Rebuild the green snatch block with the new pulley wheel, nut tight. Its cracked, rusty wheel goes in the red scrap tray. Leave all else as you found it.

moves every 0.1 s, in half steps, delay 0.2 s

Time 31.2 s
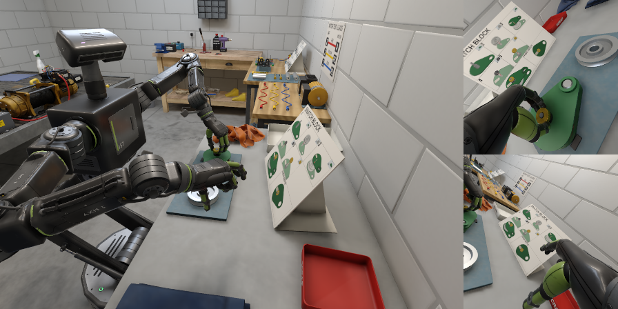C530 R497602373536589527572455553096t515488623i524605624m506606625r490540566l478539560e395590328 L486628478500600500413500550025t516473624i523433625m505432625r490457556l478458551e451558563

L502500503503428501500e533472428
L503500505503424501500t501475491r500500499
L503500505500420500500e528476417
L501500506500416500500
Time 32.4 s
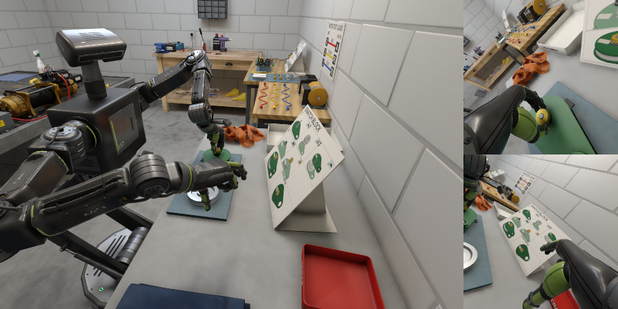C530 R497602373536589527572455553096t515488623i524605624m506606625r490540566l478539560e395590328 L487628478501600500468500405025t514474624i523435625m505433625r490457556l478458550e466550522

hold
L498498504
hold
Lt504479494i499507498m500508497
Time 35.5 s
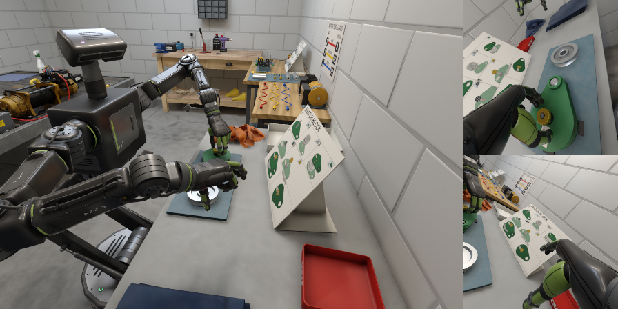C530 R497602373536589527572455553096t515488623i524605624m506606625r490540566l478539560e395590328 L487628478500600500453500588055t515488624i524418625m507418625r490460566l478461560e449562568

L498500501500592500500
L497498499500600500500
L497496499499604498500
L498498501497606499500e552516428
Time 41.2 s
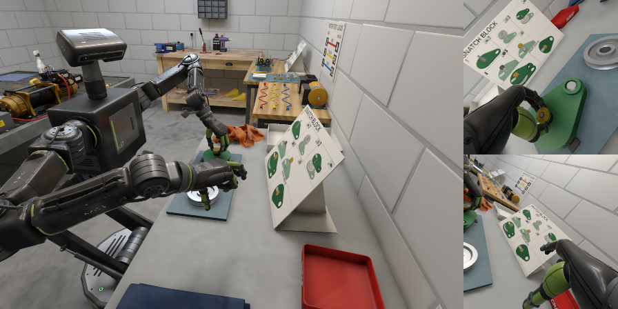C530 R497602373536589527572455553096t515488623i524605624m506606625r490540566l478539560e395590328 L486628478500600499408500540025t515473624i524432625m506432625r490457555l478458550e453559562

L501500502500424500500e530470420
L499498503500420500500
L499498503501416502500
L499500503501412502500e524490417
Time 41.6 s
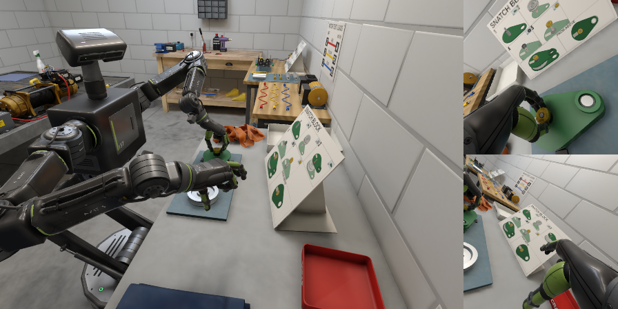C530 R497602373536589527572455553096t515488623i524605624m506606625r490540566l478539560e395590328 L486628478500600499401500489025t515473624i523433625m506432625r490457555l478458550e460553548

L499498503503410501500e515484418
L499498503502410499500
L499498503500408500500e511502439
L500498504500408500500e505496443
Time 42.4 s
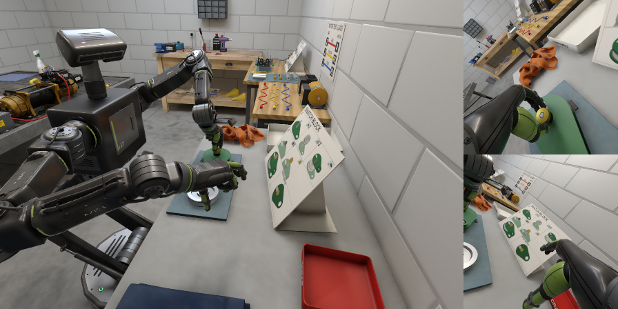C530 R497602373536589527572455553096t515488623i524605624m506606625r490540566l478539560e395590328 L486628478500600500483500401025t515473624i523433625m506433625r490457555l478458550e466549519

hold
hold
Lt502487496i499506498m500506498
Lt499500500i500501500m500501500
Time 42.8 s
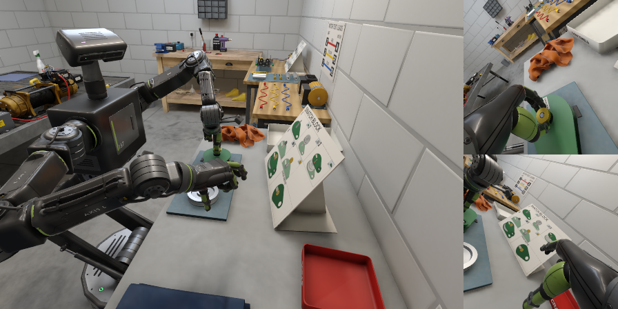C530 R497602373536589527572455553096t515488623i524605624m506606625r490540566l478539560e395590328 L486628478500600500502500400025t516473624i524433625m506433625r490457555l478458550e466550517

Lt500502500i500498500m500498500
L499498503t500503500i500496500m500496500
Lt500507500i500492500m500492500r500501502l500501501
Li500495500m500494500r500502506l500501503
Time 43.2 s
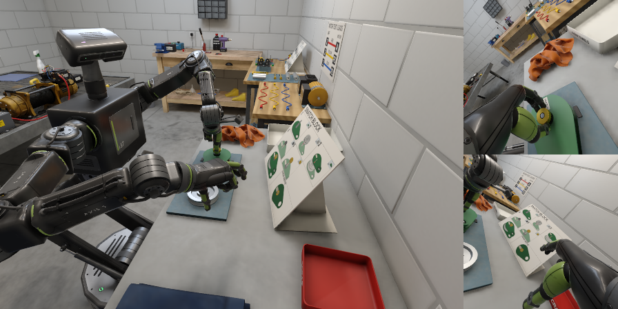C530 R497602373536589527572455553096t515488623i524605624m506606625r490540566l478539560e395590328 L486628478500600500502500400030t515476624i524431625m506431625r490457555l478458550e466549517

Lt500504500m500497500r500501504l501502506
Lt500501500r500503504
L498498501500518500500t500506500i500493500m500493500r500501505l500500502
L498498501498550501500l500500502
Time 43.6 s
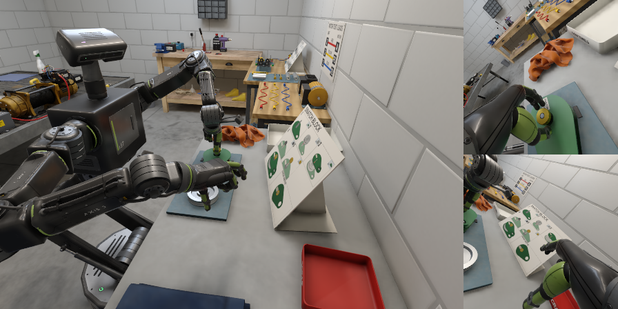C530 R497602373536589527572455553096t515488623i524605624m506606625r490540566l478539560e395590328 L486628478500600500502500400042t515482624i524425625m506425625r490459560l479460555e466550517

L498498504498580501500r500499503e487482529
L498498504500600500500
L498498504500606500500r500500501l500500502
L498498501498608501500e480492574
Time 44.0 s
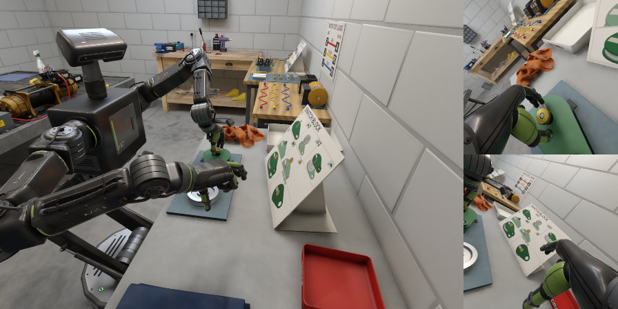C530 R497602373536589527572455553096t515488623i524605624m506606625r490540566l478539560e395590328 L486628478499600500460500408054t515488624i524419625m506418625r490460565l478461558e465548521

L498500501498608501500
L499498503499608498500l501500501
L499498503499606498500e467524606
L497498502500604500500
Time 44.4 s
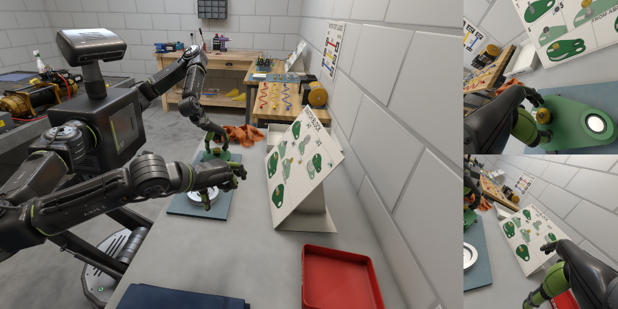C530 R497602373536589527572455553096t515488623i524605624m506606625r490540566l478539560e395590328 L486628478499600500406499466055t515488624i524419625m506418625r490460566l478461559e461546536

L497498502500598500500e461536593
L499498503498592501500
L501498502498584501500
L501498502498574501500e478520537
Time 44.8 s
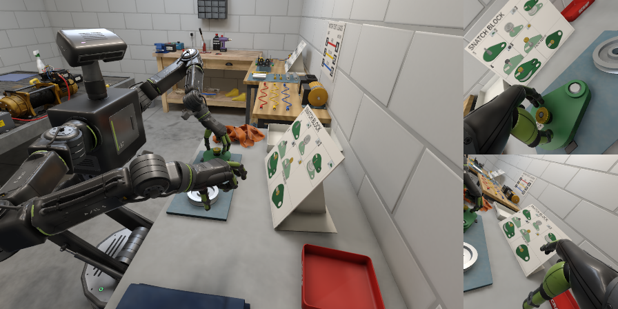C530 R497602373536589527572455553096t515488623i524605624m506606625r490540566l478539560e395590328 L486628478500600501409500540055t515488624i524419625m506418625r490460566l479461560e453553558

L501498502498568501500
L501498502497568499500e501552525
L500500500499570498500e515580524
L499500503500570500500e522584512
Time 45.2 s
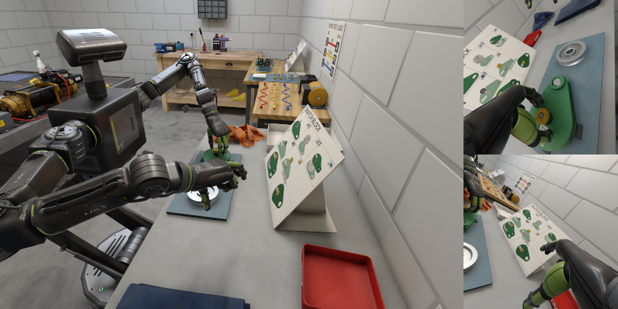C530 R497602373536589527572455553096t515488623i524605624m506606625r490540566l478539560e395590328 L486628478500600500443500582055t515488624i524419625m506418625r490460566l479461560e448558567

L499498503500580500500e530582495
L499498503500590500500
L498500501500598500500
L499498498499604498500
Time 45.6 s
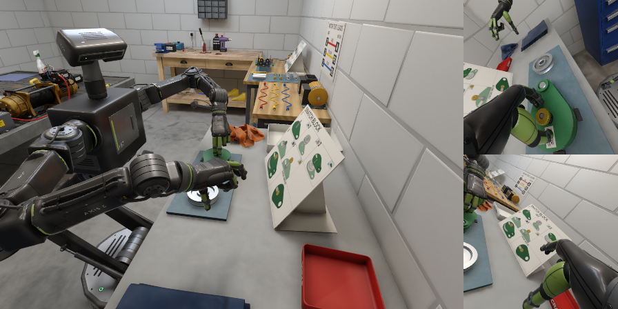C530 R497602373536589527572455553096t515488623i524605624m506606625r490540566l478539560e395590328 L486628478499600501496499600055t515488624i524419625m506418625r490460566l479461560e453575569

L497498499497606499500
L498498501500608500500t500499500i500501500m500501500e551506419
L498498501500608500500t500495500i500505500m500505500
L498498501502608499500e539496412
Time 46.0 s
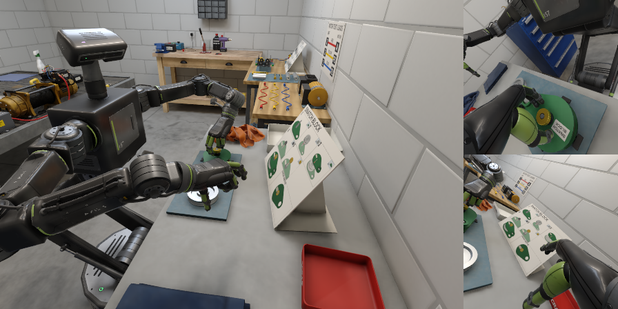C530 R497602373536589527572455553096t515488623i524605624m506606625r490540566l478539560e395590328 L486628478500600500566500575055t515488624i524419625m506418625r490460566l479461560e463582558

L498498501502610499500t500495500i500502500m500502500l500500499
L499498503502610499500t501486498i499506499m500506498r500499498l500500498e524472414
L499500503502606499500t500495500i500503500m500503500r500500499l500500499e512442424
L499498503501598497500t500503500i500499500m500500501r500500501l500500501e501422433
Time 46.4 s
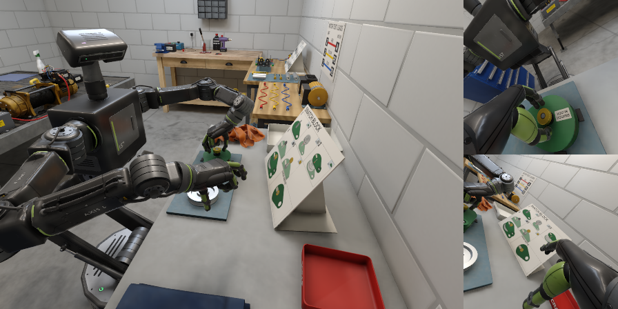C530 R497602373536589527572455553096t515488623i524605624m506606625r490540566l478539560e395590328 L486628478499600499600501503045t515483624i524423625m506422625r490460566l479461559e472582539

L498498504500572500500t499508501e496444455
L499496506500532500500t500505500
L500498504
hold
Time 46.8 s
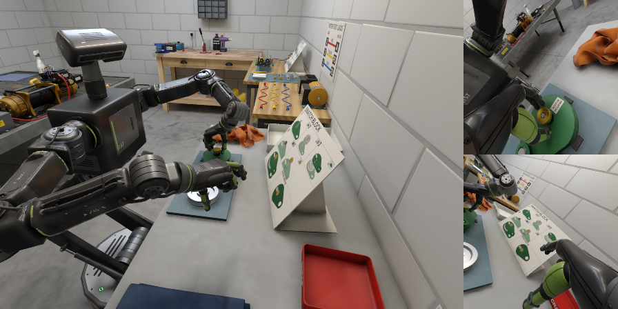C530 R497602373536589527572455553096t515488623i524605624m506606625r490540566l478539560e395590328 L486628478499600500584501445044t515483624i523424625m506424626r490460566l479461560e473569526

hold
hold
hold
Lt500498500m500502499
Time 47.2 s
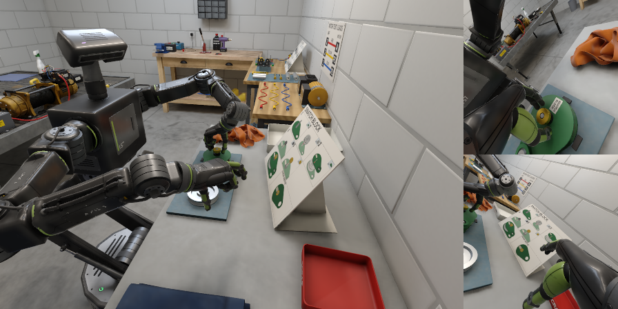C530 R497602373536589527572455553096t515488623i524605624m506606625r490540566l478539560e395590328 L487628478500600500583500445045t515483624i523423625m506424626r490460566l479461560e473569526

Lt500496500i500501500
L499500503t501487498i500505499m500506498r500500498l500500498e500492496
Lt500496500i500502500m500502500r500500499l500500499e499488494
Lt500488498i500507500m500506499r500500498l500500498
Lt500499500i500500501m500500501r500500501l500500501
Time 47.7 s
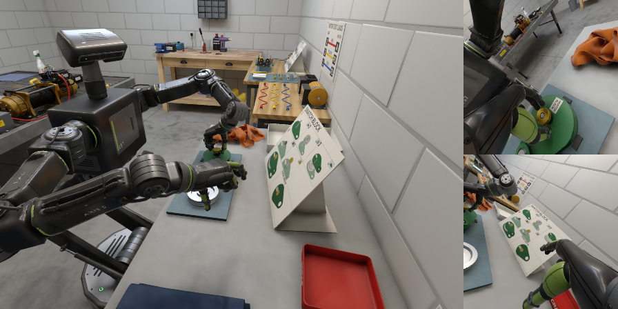C530 R497602373536589527572455553096t515488623i524605624m506606625r490540566l478539560e395590328 L487628478500600500584500445037t516478624i523425625m506427624r490460566l479461559e473568525

Lt499504501
Li500509500
Lt500495499i500504499m500502499
Lt501482496i499508498m500508498r500500497l501500498
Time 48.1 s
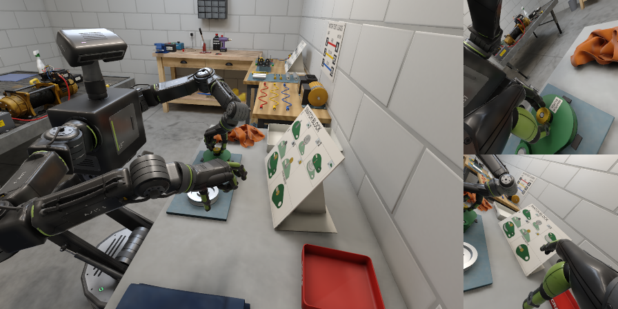C530 R497602373536589527572455553096t515488623i524605624m506606625r490540566l478539560e395590328 L487628478500600500584500445033t516476624i523427625m506429625r490460565l478461559e473567525

Lt502473492i499510496m500513496
Lt501483496i499508498m500507498r500500497l501500497
Lt501484496i499509498m500507498r500500497
L499496503500486500500l500500498
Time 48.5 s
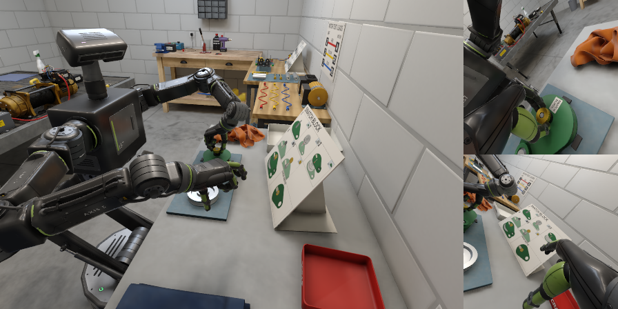C530 R497602373536589527572455553096t515488623i524605624m506606625r490540566l478539560e395590328 L487628478500600500584500445026t515474624i524432625m506432624r490460564l479461558e473567525

L498498501500462500500i499508498r500500497l500500498
L498498501499438498500r500500497l500500498
L498498501499420498500e491500543
L497498502500412500500r500499498l500499498
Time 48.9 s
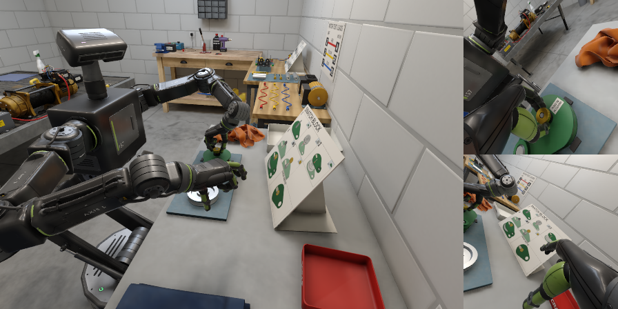C530 R497602373536589527572455553096t515488623i524605624m506606625r490540566l478539560e395590328 L487628478500600500588500452026t515474624i524433625m506432624r491460561l479461555e473568527

L498498501500410500500e483498560
L498498501500410500500
L497498502500410500500r499499499l500499498e471492570
L497498502499414498500
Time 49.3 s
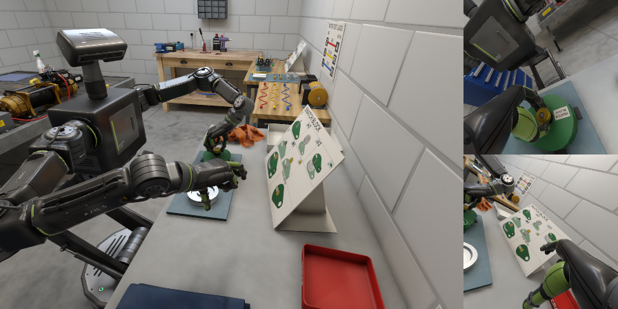C530 R497602373536589527572455553096t515488623i524605624m506606625r490540566l478539560e395590328 L487628478500600500598500517026t514474624i524433625m506432624r491459558l479460553e470568538

L498498501499418498500e466506571
L498498501498420501500t504483495r500499499
L498498501498424501500
L497498499500430500500r500499499
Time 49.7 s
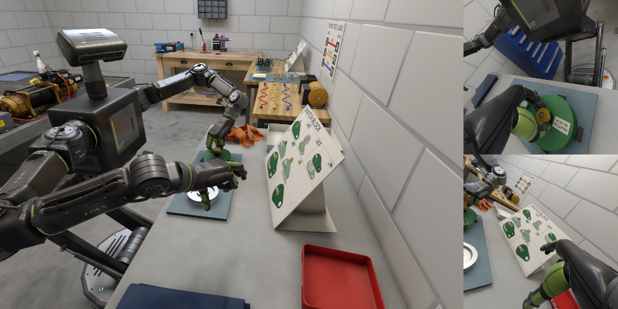C530 R497602373536589527572455553096t515488623i524605624m506606625r490540566l478539560e395590328 L487628478500600501568499573026t514474624i524433625m506432624r490458557l478459551e463568553

L497498499500434500500e466478533
L498498501499438498500t503482495i498508498m500508497
L498498501499440498500t503479494i498509498m500509497
L498498501500442500500t503482495i498508498m500508498e476480518
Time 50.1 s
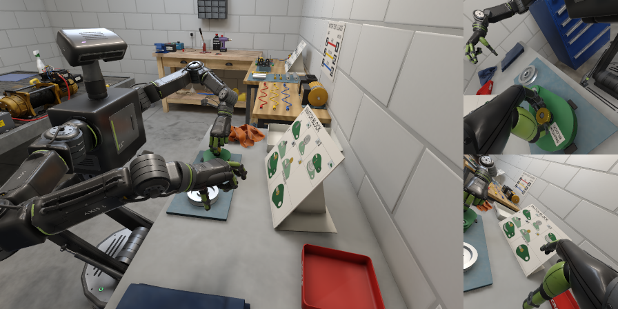C530 R497602373536589527572455553096t515488623i524605624m506606625r490540566l478539560e395590328 L487628478500600500521500598026t515474624i524433625m506432624r490458556l478459551e456566563

L498498501500444500500t503483495m500507498e481488514
L498498501500446500500e484492512
L498498501500448500500r500499500e490494506
L498498501500448500500e495500503
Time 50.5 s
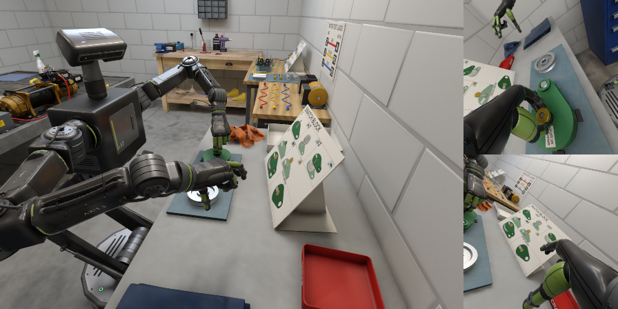C530 R497602373536589527572455553096t515488623i524605624m506606625r490540566l478539560e395590328 L487628478500600500478500598026t515474624i523433625m506432624r490457556l478459551e450561567

L498498501500448500500t503482495i499508498m500508497e501506502
L498498501500448500500t504479494i499509498m500509497
L498500501501446502500t504476493i499511497m500510496
L500498500500444500500t504475492m500511496
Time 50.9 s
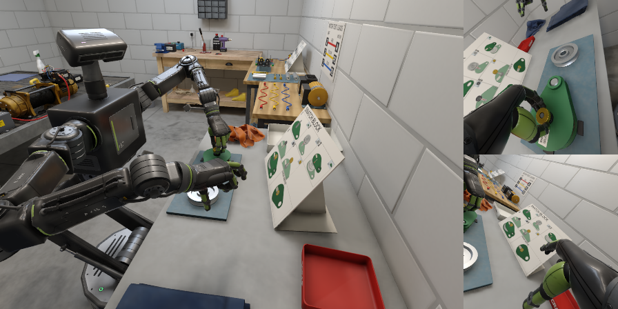C530 R497602373536589527572455553096t515488623i524605624m506606625r490540566l478539560e395590328 L487628478500600500443500583026t515474624i523433625m506432624r490457556l478459551e449561568

L500498500500444500500i498512497
L500498500500442500500
L500498500500438500500
L500498500502434499500
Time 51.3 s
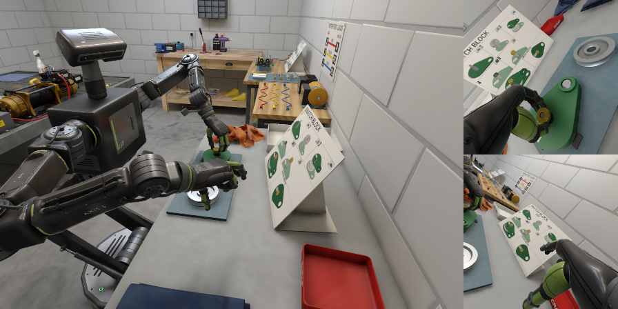C530 R497602373536589527572455553096t515488623i524605624m506606625r490540566l478539560e395590328 L486628478500600500416500554025t515473624i524433625m506433624r490457556l478459551e451559564

L500498500502430499500
L501498502500426500500e529472425
L501498502500422500500
L501498502501418502500
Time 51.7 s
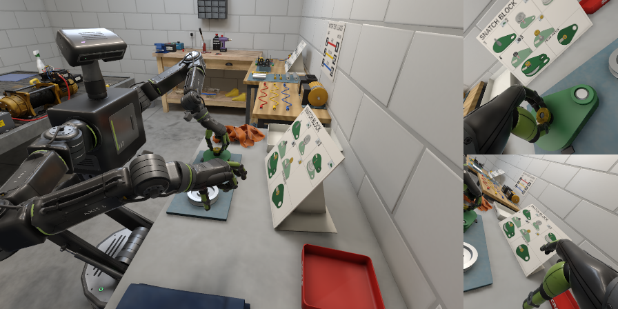C530 R497602373536589527572455553096t515488623i524605624m506606625r490540566l478539560e395590328 L486627478500600500400500509025t515474624i524433625m506433624r490457556l478459551e457554553

L501498502501414502500e524486417
L499498503500410500500e515482415
L499498503502408499500e512486422
L499498503500408500500
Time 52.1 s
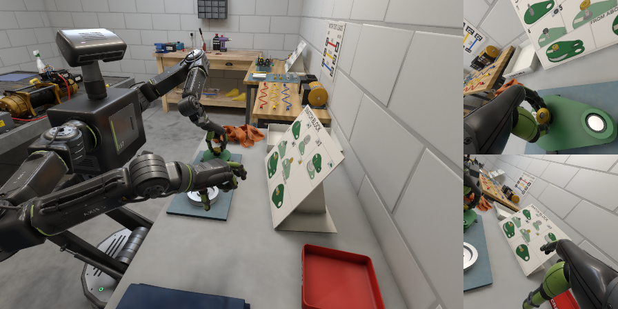C530 R497602373536589527572455553096t515488623i524605624m506606625r490540566l478539560e395590328 L486628478500600500413500451025t515474624i524434625m506433624r490457556l478459551e463550537

L501498502500408500500
L499498503501412502500e503496448
L499498503501420502500t506475492i498510497e498488454
L499498503500442500500
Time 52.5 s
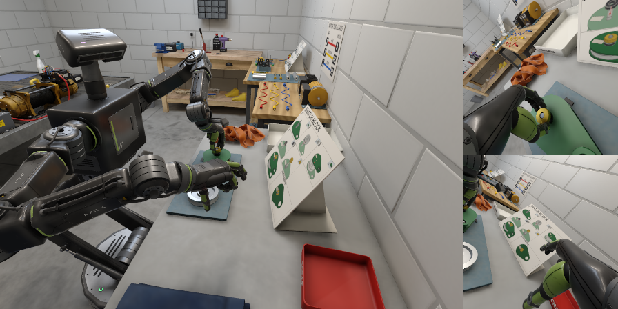C530 R497602373536589527572455553096t515488623i524605624m506606625r490540566l478539560e395590328 L487628478501600500462500407025t514474624i524434625m506433624r490457556l478459551e466550523

hold
hold
L499498503498498501500
hold
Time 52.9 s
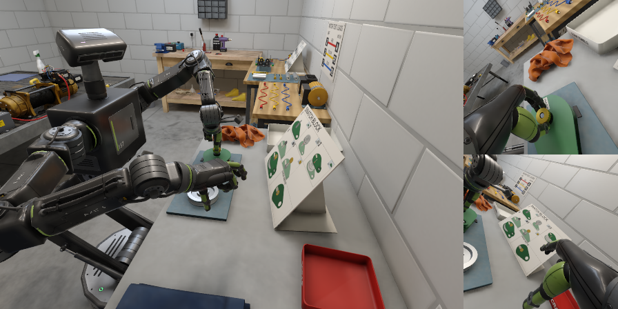C530 R497602373536589527572455553096t515488623i524605624m506606625r490540566l478539560e395590328 L486628478501600501502501400025t515474624i524433625m506433624r490457556l478459551e466549517

Lt505476492
Lt502488497i499505499m500505498
Lt500501500i500499500m500499500
Lt500502500i500498500m500498500
Lt500504500i500496500m500496500
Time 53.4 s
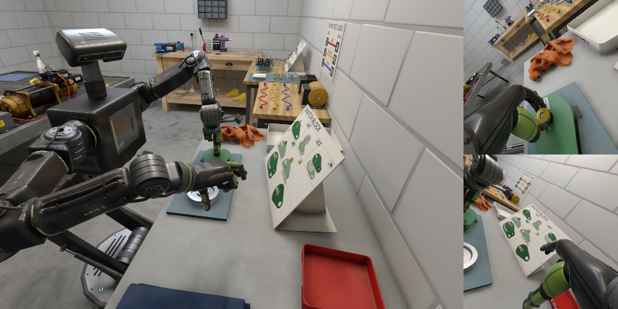C530 R497602373536589527572455553096t515488623i524605624m506606625r490540566l478539560e395590328 L486628478501600500503500400026t515474624i524433625m506433624r490457556l478459551e466549517

L499498503t500506500i500493500m500493500r500502502l500501501
Lt500506500i500495500r500501503l500501503
Lt500503500m500498500r500502507l501502506
Li500499500m500500501
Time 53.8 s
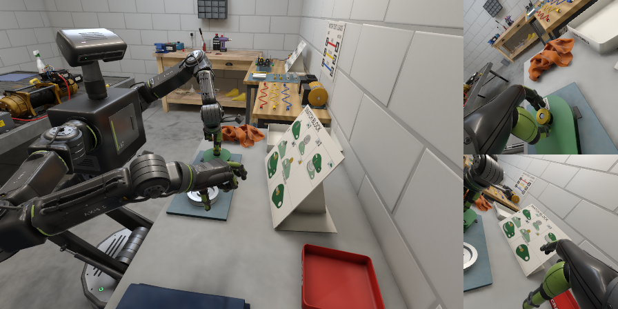C530 R497602373536589527572455553096t515488623i524605624m506606625r490540566l478539560e395590328 L487627478500600500503500400038t515480624i524427625m506426625r490458557l478459551e466549517

L498498501500522500500t500506500i500493500m500494501r500500504l500500503
L498498501500556500500i500493500m500493500r500500502l500500503
L498498504500584500500t500505500r500500502l500500502e486482527
L498498504500600500500
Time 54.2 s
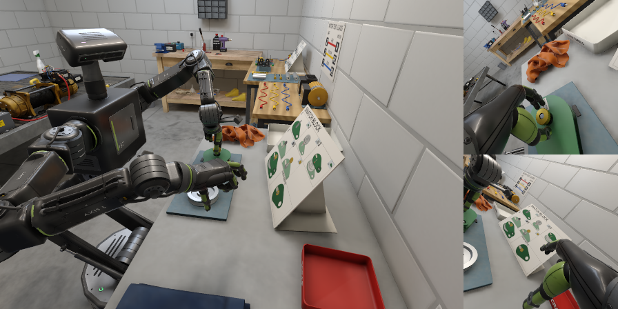C530 R497602373536589527572455553096t515488623i524605624m506606625r490540566l478539560e395590328 L487627478500600500491500400048t515485624i524422625m506422626r490459564l478461557e466549517

L498498504500608500500r500501501l500500501
L498500501499608503500r500501501e481494575
L498500501499606503500
L498498501500606500500e473512597
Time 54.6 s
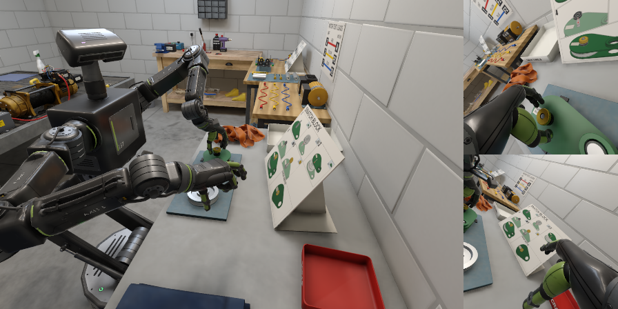C530 R497602373536589527572455553096t515488623i524605624m506606625r490540566l478539560e395590328 L487627478500600500425500434054t515488624i524419625m506418625r490460565l478461559e463546527

L498498501499606498500
L497498502498604501500e462534606
L498500504498598501500
L499498503500592500500
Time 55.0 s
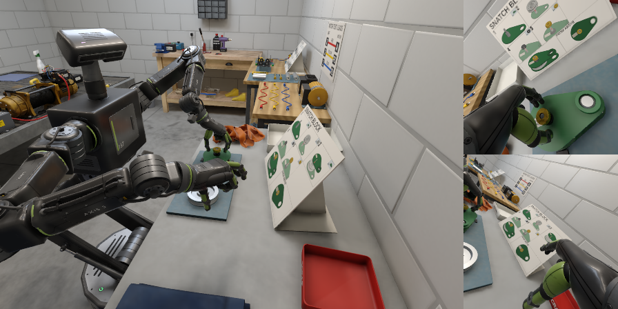C530 R497602373536589527572455553096t515488623i524605624m506606625r490540566l478539560e395590328 L486628478500600500400500507054t515488624i524419625m506418625r490460566l478461559e457548548

L501498502500584500500e472526553
L501498502497574499500
L501498502497568499500
L501498502500568500500e506556525
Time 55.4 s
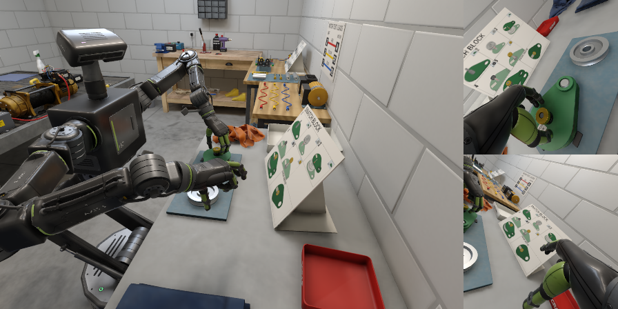C530 R497602373536589527572455553096t515488623i524605624m506606625r490540566l478539560e395590328 L486627478500600501426499567054t515488624i524419625m506418625r490460566l478461559e450555564

L500498500500568500500e516580523
L499500503500570500500e522584512
L499500503500580500500e531580493
L498498501500592500500
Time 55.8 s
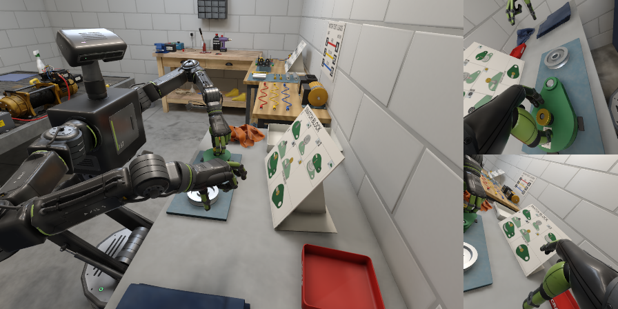C530 R497602373536589527572455553096t515488623i524605624m506606625r490540566l478539560e395590328 L487627478500600500467499594054t515488624i524419625m506418625r490460566l478461559e450566569

L497498499498600501500
L497496499497604499500
L498500501499606498500e553514427
L498498501500608500500t500497500i500502500m500502500
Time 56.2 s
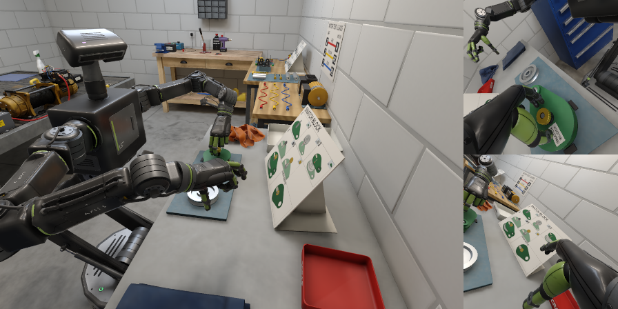C530 R497602373536589527572455553096t515488623i524605624m506606625r490540566l478539560e395590328 L487627478499600500534500594054t515488624i524419625m506418625r490460566l478461559e458579564

L498498501500608500500t500495500i500505500m500505500e547502412
L498500501500608500500t500499500i500501500m500501500
L498498501502608499500t501492500i499504500m500503500r500500499l501500499e532494412
L499498503501610497500t500498500i500502500m500501500r500499500l501500500e522468418
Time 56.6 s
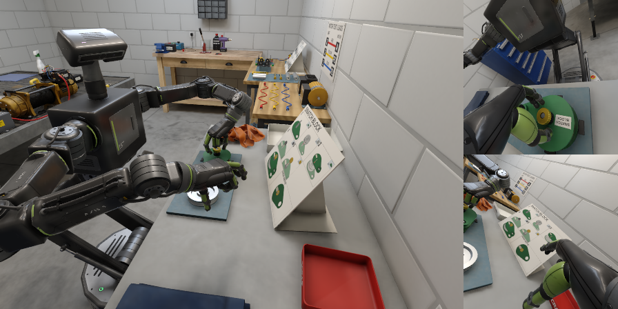C530 R497602373536589527572455553096t515488623i524605624m506606625r490540566l478539560e395590328 L487627478500600499591501541048t515485624i524422625m506421625r490460566l478461559e469582548

L499498503501606497500t501488498i500507499m500506499r500499498l500500499e510436425
L499498503502598499500t500502500i501500500m500501500r500500501l500500501e500422432
L499498506502566499500i500498500
L499498506500528500500e498480482
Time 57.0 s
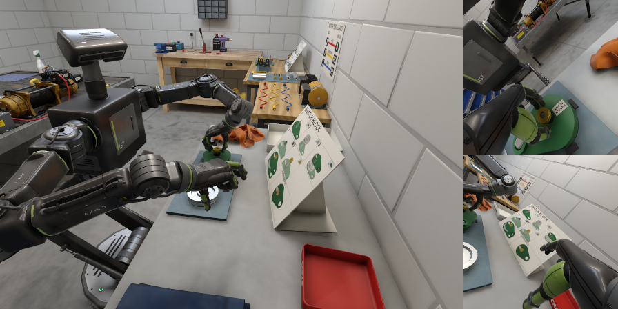C530 R497602373536589527572455553096t515488623i524605624m506606625r490540566l478539560e395590328 L487628478500600499593500464036t516477624i524426625m506425625r490459565l479461559e473575531

hold
hold
hold
L497498499
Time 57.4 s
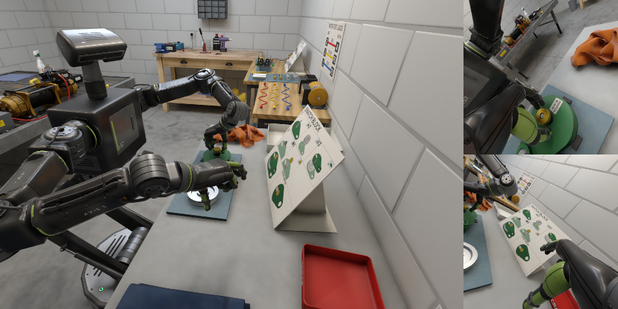C530 R497602373536589527572455553096t515488623i524605624m506606625r490540566l478539560e395590328 L487627478499600500584500445044t515483624i524423625m506423625r490460566l479461560e473568526

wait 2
Lt500499500
L499498503t500494500i500502500m500502500r500500499l500500499
Lt500499500i500501500m500501500
Lt500494499i500503500m500503500
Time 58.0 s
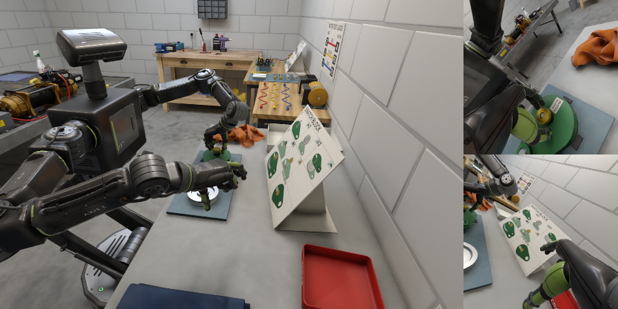C530 R497602373536589527572455553096t515488623i524605624m506606625r490540566l478539560e395590328 L487627478500600500584500445044t515483624i524423625m506423625r490460566l479461560e473568525

Lt500499500i500500501m500500501
Lt500494499i500503500m500502500
Lt500496501i500507500m500507500r500500501l500500501
Lt500491501i500513500m500512500
Lt500499500i500501500m500500499
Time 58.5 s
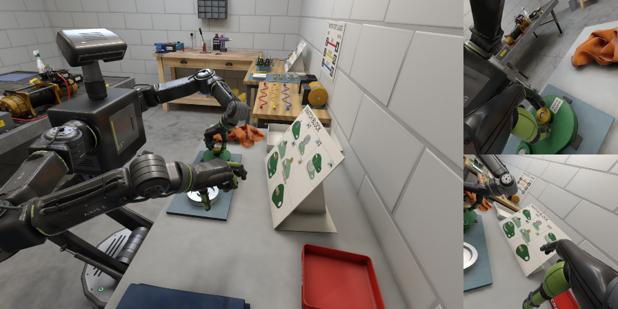C530 R497602373536589527572455553096t515488623i524605624m506606625r490540566l478539560e395590328 L487627478500600500584500445036t515477624i524425626m506425626r490460565l479461559e473568525

Lt500494498i499500499m500499499r500500498l501500498
Lt501488496i499502498m500502498r500500497
Li499504498m500504498l501500497
L497498502500494500500t501489497i500505499r500500497l501500497
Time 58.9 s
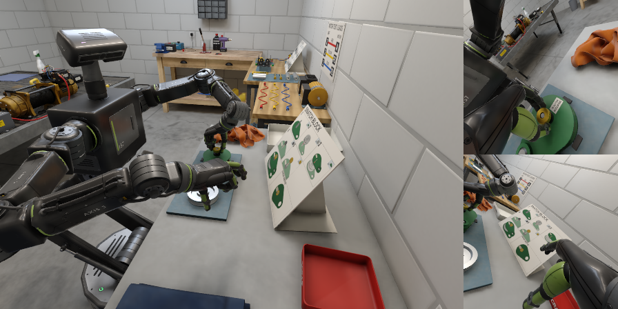C530 R497602373536589527572455553096t515488623i524605624m506606625r490540566l478539560e395590328 L487627478500600500584500445030t515475625i524431626m506430625r490460566l479461559e473568526

L497498502500472500500r500500497
L497498502500448500500t501486497i499507499m500507499r500500497l500500498
L498498504499426498500r500500497l500500498e494504539
L497498502499414498500l500500498
